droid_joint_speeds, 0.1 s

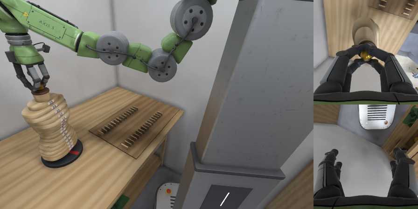R joints -17 -66 67 107 128 138 54, 260 -140 201, 0 0 -100, 0 100 0, 126, tips 18 -74 147, 18 74 147, -18 74 147, -18 -74 147. L joints 97 27 68 20 64 -153 42, 19 730 369, 0 0 -100, -26 -96 0, 0, tips 21 0 143, 18 -4 145, -18 -2 144, -18 5 144. Torso joints 803. Base. Camera -459 277 637, 85 0 -53, 5 -100 8

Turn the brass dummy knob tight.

[0.00, -0.01, 0.02, 0.00, -0.01, 0.02, -0.01, 0.00, 0.000, 0.000, 0.000, 0.000, 0.000, 0.000, 0.000, 0.000, 0.000, 0.000, 0.000, 0.000, -0.01, 0.04, -0.02, -0.02, 0.00, -0.01, -1.73, 1.00, 0.000, 0.000, 0.000, 0.000, 0.000, 0.000, 0.000, 0.000, 0.000, 0.000, 0.000, 0.000, -0.005, 0.000, 0.000, 0.00]
